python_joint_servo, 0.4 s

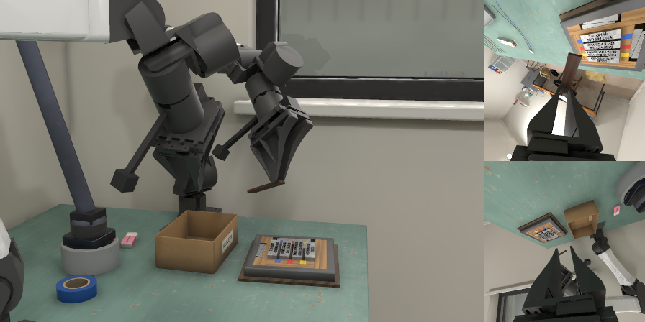R joints 40 -14 106 61 60 -39, 235 -73 190, -1 64 -77, -100 5 5, 22. L joints 26 -24 126 32 74 12, 309 116 161, 50 -55 -67, 45 82 -34, 15. Camera 558 -747 379, -33 92 -21, 94 34 0
right.servo_j([0.699, -0.249, 1.846, 1.062, 1.049, -0.675])
right.gripper.move(0.022)
left.servo_j([0.451, -0.414, 2.192, 0.562, 1.288, 0.218])
left.gripper.move(0.015)

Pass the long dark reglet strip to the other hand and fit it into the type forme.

right.servo_j([0.719, -0.025, 1.622, 0.946, 1.121, -0.385])
left.servo_j([0.388, -0.423, 2.234, 0.421, 1.322, 0.467])
left.gripper.move(0.011)
